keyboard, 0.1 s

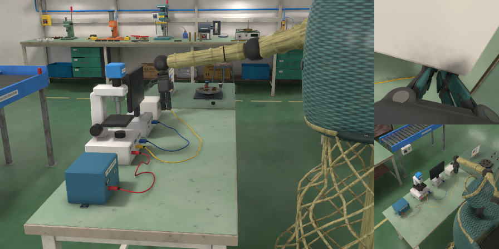R -117 545 2018, 8 100 -1, 11 0 99, 12. Base. Camera 598, 0 31 95, 100 1 0

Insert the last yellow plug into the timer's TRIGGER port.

> d1 z14
